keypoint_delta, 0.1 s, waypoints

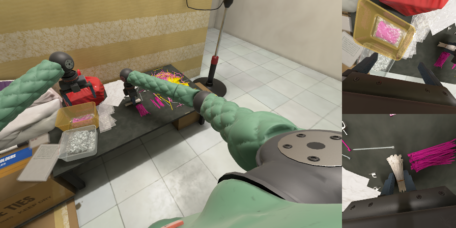R -262 718 790, -1 100 0, 52 0 -85, 26. L -464 533 601, 0 100 0, 85 0 53, 110. Camera 744, 0 73 68, 100 -1 0

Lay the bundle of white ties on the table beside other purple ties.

R505470500514500478487500522 L500499500501500501501500500
